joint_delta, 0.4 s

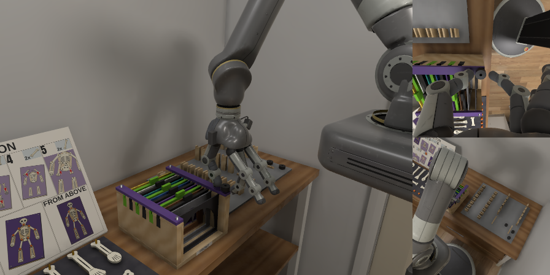R joints 7 35 41 134 -58 34 -120, 373 194 157, -3 0 -100, -99 -12 3, 32, tips 0 -28 176, 30 124 157, 0 27 178, -30 124 157. Torso joints 884. Base. Camera -159 740 559, 70 -62 -35, -65 -76 4

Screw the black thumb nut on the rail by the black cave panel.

R499500499500501499502491t500505500i500500500m500495500r500500500 B500500500
